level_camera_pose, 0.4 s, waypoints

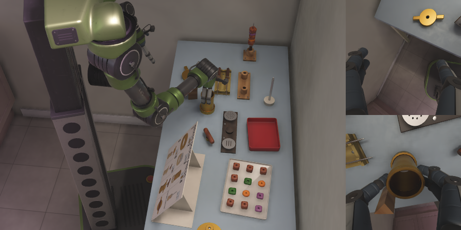R 106 1565 1428, -1 100 -2, -26 -3 -97, 47, tips 0 -31 143, 12 32 146, -12 35 146. L -161 1444 1628, 32 87 36, 26 29 -92, 126, tips 0 73 146, 12 -71 147, -12 -71 147. Base. Camera 2409, -3 76 64, 100 3 0
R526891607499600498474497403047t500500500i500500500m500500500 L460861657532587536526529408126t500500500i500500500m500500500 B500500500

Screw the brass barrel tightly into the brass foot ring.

R526888607499600498473497404056t500495500i500505500m500505500 L479865653550583523522514403089t500480500i500520500m500520500
